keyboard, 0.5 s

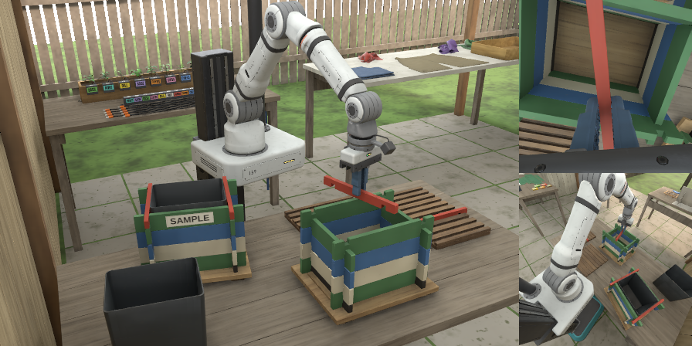R 242 585 1166, 0 100 0, -77 0 -64, 11. Base. Camera 880, -1 41 91, 100 3 0

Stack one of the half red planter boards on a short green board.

> a74 r2 s49 e15 x11
